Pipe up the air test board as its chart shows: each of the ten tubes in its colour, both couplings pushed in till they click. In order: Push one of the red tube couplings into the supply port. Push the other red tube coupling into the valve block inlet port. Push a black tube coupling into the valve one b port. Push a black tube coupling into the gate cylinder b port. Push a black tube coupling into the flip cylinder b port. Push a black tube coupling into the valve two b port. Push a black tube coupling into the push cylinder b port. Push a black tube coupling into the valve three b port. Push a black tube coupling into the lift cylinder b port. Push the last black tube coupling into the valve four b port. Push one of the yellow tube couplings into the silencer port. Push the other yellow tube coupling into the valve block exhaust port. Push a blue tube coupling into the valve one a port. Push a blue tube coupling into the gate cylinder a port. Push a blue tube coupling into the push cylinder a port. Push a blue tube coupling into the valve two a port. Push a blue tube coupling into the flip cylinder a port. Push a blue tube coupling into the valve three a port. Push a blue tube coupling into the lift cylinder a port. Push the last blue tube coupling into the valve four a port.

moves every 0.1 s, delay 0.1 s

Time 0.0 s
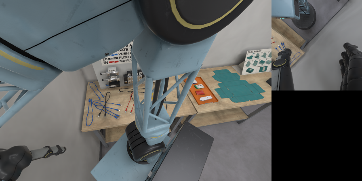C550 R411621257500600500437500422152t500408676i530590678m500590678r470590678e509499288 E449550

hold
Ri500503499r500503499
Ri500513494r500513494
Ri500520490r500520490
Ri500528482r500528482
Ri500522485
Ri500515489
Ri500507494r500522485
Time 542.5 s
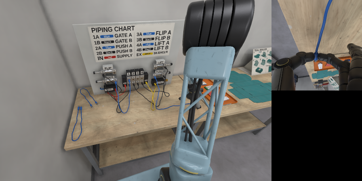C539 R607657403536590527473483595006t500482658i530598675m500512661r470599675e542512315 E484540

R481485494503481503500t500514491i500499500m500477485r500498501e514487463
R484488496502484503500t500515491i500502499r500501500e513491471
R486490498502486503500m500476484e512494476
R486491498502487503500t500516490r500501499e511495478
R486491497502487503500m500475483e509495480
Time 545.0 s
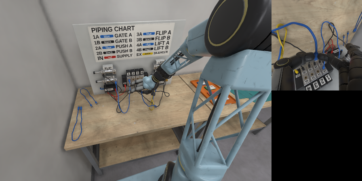C539 R505640416452584525413455483006t500482659i530595677m500512661r470594677e551510309 E484540

R481506545
R486508547500499501500
R490509545
R493510541
R493510535
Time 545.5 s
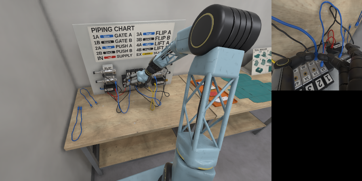C539 R497644440450584522414453481006t500482659i530594676m500512661r470594676e552520331 E484540

R494508528
R497506521
R498503512
R499502506t500517489m500474481
R500500503t500514492i500497501m500478486r500497501
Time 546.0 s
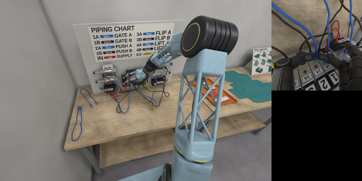C539 R495647450450583523414453481006t500482659i530594676m500512661r470594676e552526340 E484540

Rt500510494i500495502m500483490r500495502
Ri500498501m500485491r500497501
Rt500509494i500501500r500501500
hold
R500498502
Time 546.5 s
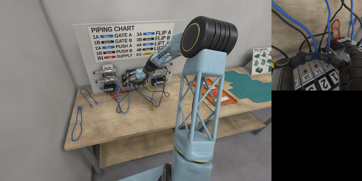C539 R495647450450583523414453481006t500482659i530592677m500512661r470592677e552526340 E484540

R500495505501500500500
R500494506i500502499r500501500
R500494506501500501500
R500497505
R500500504
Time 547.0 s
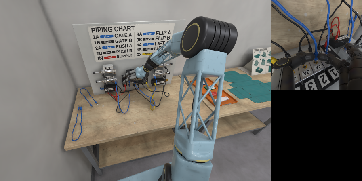C539 R495644453449583524414453480006t500482659i530594676m500512661r470594677e552526340 E484540

R499500502
hold
R500500500
hold
hold
hold
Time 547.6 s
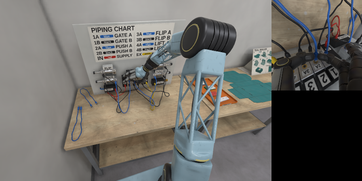C539 R494644453449583524414453480006t500482659i530594676m500512661r470594677e552526341 E484540

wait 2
R499501501
R498501503499499499500
R498502504
R498501504
R499500503
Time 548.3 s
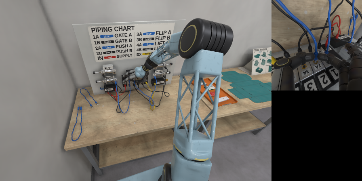C539 R494645455450583523414454480006t500482659i530594676m500512661r470594677e551527342 E484540

R499500503t500511494m500483489
R500500504t500510494m500484490
R500499504t500512493m500481488
Rt500514492m500479486e496500501
R500499502t500515491m500476484
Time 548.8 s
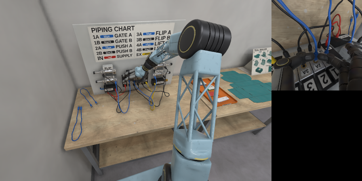C539 R493645456450583523414454480006t500482659i530594676m500512661r470594677e551528343 E484540

Rt500517490m500474482
Rt500519488m500472479
hold
hold
R500499504498500500500
R499499506497499500500
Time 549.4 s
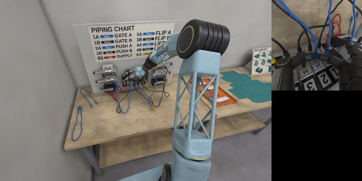C539 R494645456450583523414454480006t500482659i530594676m500512661r470594677e550528344 E484540

R499500508
R498500508
R498500509
R498500509
hold
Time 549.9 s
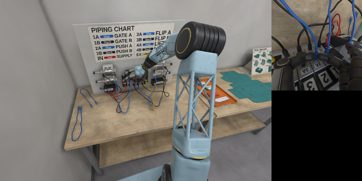C539 R493645458449584520414453479006t500482659i530594676m500512661r470594677e550530346 E484540

hold
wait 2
R498500506t500510494m500485491
R499500505t500499500m500499500
R499500503m500501500
R499500501t500499500
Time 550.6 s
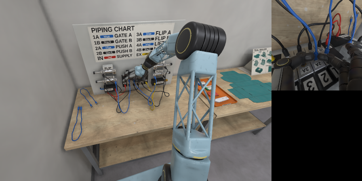C539 R493645458449584521414453478006t500482659i530594676m500511661r470594677e550530346 E484540

R500500498t500499500m500502500
R501499495t500498500m500502500
R502494491t500494500i500502499m500505500r500502499
R502487488t500492499i500515492m500509499r500516491
R503477485t500493499i500520489m500510499r500517491
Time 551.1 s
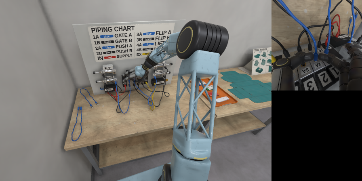C539 R494643455449584521414453480013t500478659i530595676m500515661r470595676e550527342 E484540

R503468483t500497499i500517490r500517490
R503459482i500514490r500516489
R501456481499500499500t500501500i500512491m500501500r500513490
R496461476499499498500t500498500m500503500r500510492
R489469470500499496500t500494500i500506495m500506500
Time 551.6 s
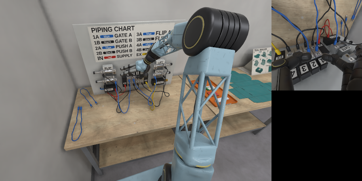C539 R495623445450584521414454480026t500474658i530621660m500524660r470621660e548517325 E484540

R480479464500500494500t500490501m500509500r500503497
R473487459500500493500t500488504m500511504
R469493457500499492500t500488509m500512509
R469494456500499491500r500503497
R468494456500500490500
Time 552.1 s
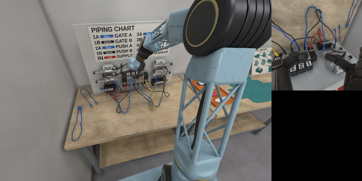C539 R482615424461589521409465479054t500461663i530625657m500538666r470622660e538508305 E484540

R467495456500500491500
R467495455500500491500t500498501
R468495456500500491500t500500499
R468495456500500491500
R468495456500500491500t500501499
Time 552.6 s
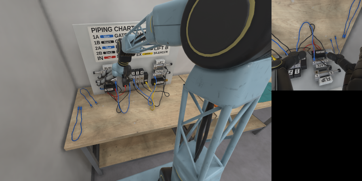C539 R465612400476595523404481479060t500457667i530625657m500541669r470622659e533504289 E484540

R468494456500500491500
R469495457500500491500
R471496462500500493500
R476497468500500494500
R483497477499500495500
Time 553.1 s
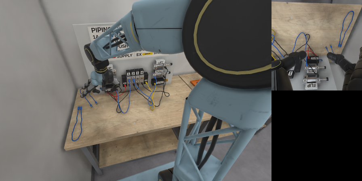C539 R449610377491597524402496480060t500457667i530625657m500541669r470622659e530504282 E484540

R489498486499500497500
R495500494
hold
hold
hold
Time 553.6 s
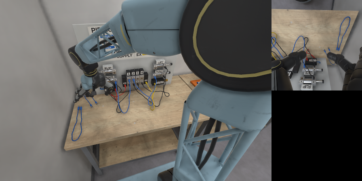C539 R445610371495597523402500480060t500457667i530625657m500541669r470622659e529504282 E484540

R500500501495500499500t500503495m500496495r500503497
R499500502490501498500t500507491m500493491
R497503505484506497500t500510492m500490492
R495506507480511498500t500509495m500490496r500503497
R490511512480520499500m500490499
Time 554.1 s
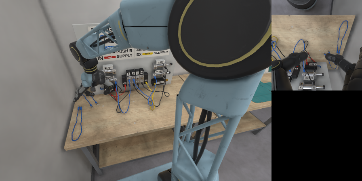C539 R444610372499600506401500486044t500465659i530625657m500532661r470622660e525506296 E484540

R486515515483529501500t500504500m500495500
R483519516490536502500t500503501m500496500
R482521517497541502500t500504501m500498500
R481521517500542501500m500499499
R480521517501542501500t500501500m500499500
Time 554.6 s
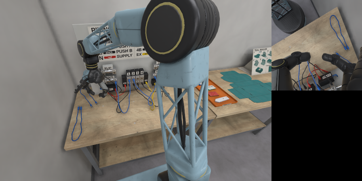C539 R436619380493599488412499547029t500472658i530625657m500524660r470621660e517513313 E484540

R480521517502542501500
R481520516502541501500t500503498i500497503m500493497r500502498
R481519516502539501500t500501500i500500501m500499500r500504497
R481520516502539501500t500501499m500498499
R482519516502539501500t500501501i500501499m500503502
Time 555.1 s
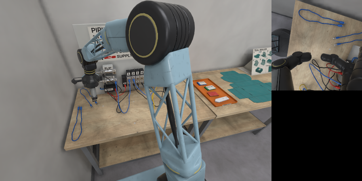C539 R425631390487599497470499595023t500474657i530624657m500521659r470622660e508517317 E484540

R482518515503537501500
R482518515503536500500m500502501
R482518515502537500500i500503498
R481518515502537500500
R482518516502536499500i500502498
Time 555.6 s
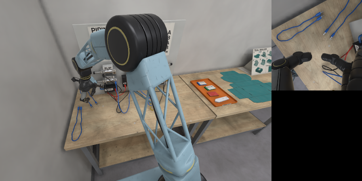C539 R415641398489599508540497592025t500475658i530623658m500523660r470625657e494523319 E484540

R481518518500536497500
R480519520496535494500
R484520518492527491500
R489521516489518491500
R493522513488511492500
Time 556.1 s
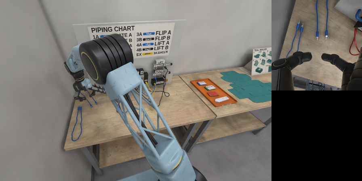C539 R406652407505600502585495553025t500475658i530625657m500523660r470625657e473540329 E484540

R496524511489506494500
R498522506492502496500
R500517502
R500510500
hold
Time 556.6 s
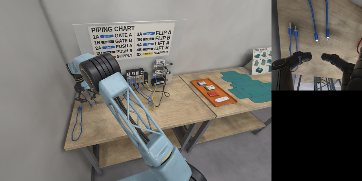C539 R404663411513598487588494547025t500475658i530625657m500523660r470625657e466554338 E484540

hold
hold
hold
R500501500
R498504503499498498500
R496509506499496497500
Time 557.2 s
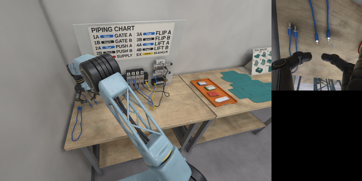C539 R404663411513598487588494547025t500475658i530625657m500523660r470625657e466555339 E484540

R492517511499493495500
R491520514498490493500
R492519512498491493500
R495514508499494495500
R498506504
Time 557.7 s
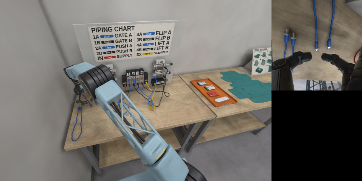C539 R400672417525596487580487559025t500475658i530625657m500523660r470625657e458571345 E484540

hold
hold
hold
R499505500497501497500
R498511501493501494500
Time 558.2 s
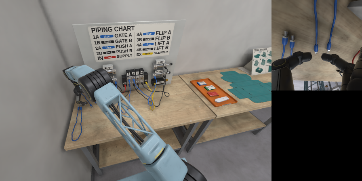C539 R400673418527595487579486560025t500475658i530625657m500523660r470625657e456575346 E484540

R498517503491501493500
R499517502491502493500
R500514501493501495500
R500511500
R501506499
